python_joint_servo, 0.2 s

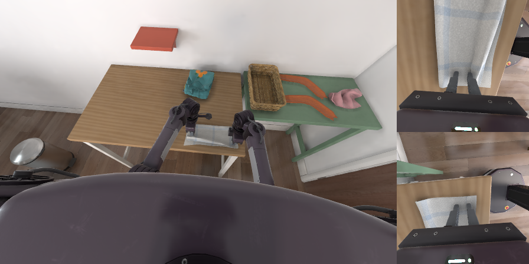R joints 5 -2 -4 85 -26 -95 -60, 454 -156 15, -7 -1 -100, -100 0 7, 18. L joints 15 -6 -12 72 -26 -93 128, 490 81 17, -7 0 -100, -100 0 7, 21. Torso joints 816. Base. Camera 118 7 728, 46 5 -88, 10 -99 0
right.servo_j([0.086, -0.040, -0.065, 1.492, -0.451, -1.654, -1.049])
right.gripper.move(0.018)
left.servo_j([0.268, -0.097, -0.207, 1.262, -0.446, -1.618, 2.243])
left.gripper.move(0.021)
torso.move(0.816)
base.move(0.000, 0.000, 0.000)

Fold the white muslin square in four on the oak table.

right.servo_j([0.086, -0.038, -0.067, 1.485, -0.450, -1.649, -1.048])
right.gripper.move(0.019)
left.servo_j([0.266, -0.093, -0.213, 1.259, -0.444, -1.609, 2.245])
